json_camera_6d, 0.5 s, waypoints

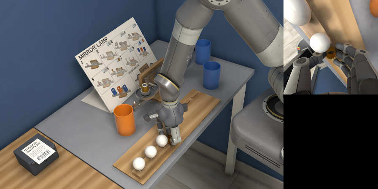R 116 164 1242, 9 76 65, -27 -61 75, 28, tips 0 -25 175, 30 23 177, 0 26 178, -30 21 177. Base. Camera 948, -9 -78 -62
{"arm": {"position": [0.116, 0.164, 1.242], "rotation": [-0.960, 0.238, -0.151, -0.268, -0.608, 0.748], "gripper": 0.028, "thumb": [0.000, -0.025, 0.175], "index": [0.030, 0.023, 0.177], "middle": [0.000, 0.026, 0.178], "ring": [-0.030, 0.021, 0.177]}, "base": [0.000, 0.000, 0.000]}

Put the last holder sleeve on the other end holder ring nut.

{"arm": {"position": [0.114, 0.141, 1.224], "rotation": [-0.960, 0.238, -0.151, -0.268, -0.608, 0.748], "gripper": 0.014, "thumb": [0.000, -0.021, 0.174], "index": [0.030, 0.023, 0.177], "middle": [0.000, 0.018, 0.176], "ring": [-0.030, 0.021, 0.177]}, "base": [0.000, 0.000, 0.000]}
